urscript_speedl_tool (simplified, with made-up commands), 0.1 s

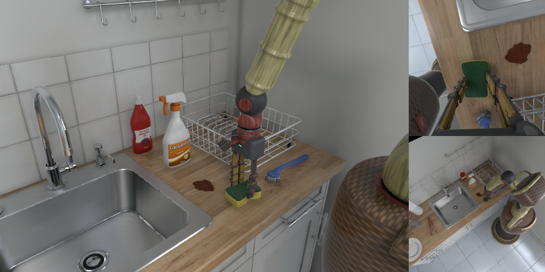R 121 583 791, -1 100 0, -55 -1 83, 46. Camera 1539, 0 46 89, 100 0 0

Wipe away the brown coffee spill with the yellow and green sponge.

speedl(in_tool([0.119, 0.146, -0.024, -0.02, 0.01, -0.35]), a=5)
rq_move(170)
